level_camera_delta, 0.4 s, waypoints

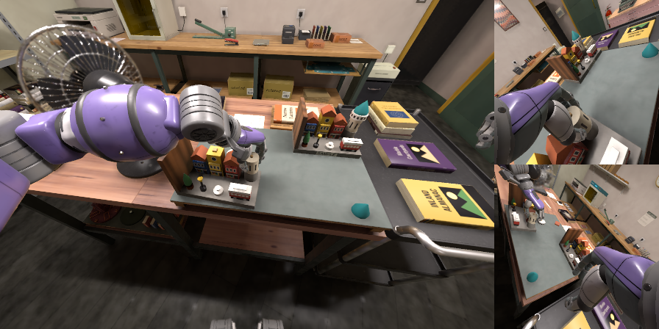R 430 185 190, 0 100 0, -48 0 88, 46, tips 15 16 124, 23 78 126, 7 77 125, -10 40 66. L 12 341 306, 2 100 1, -66 2 -75, 31, tips 15 -23 124, 24 -70 125, 5 -69 125, -10 -43 55. Base. Head 0 49. Camera 467, 0 75 66, 100 0 0

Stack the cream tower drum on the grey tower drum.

R500501501500500500501t500500500m500501500r500500500 L500508500499500501486t503469490i498515496m500515495r500500500 B500499500
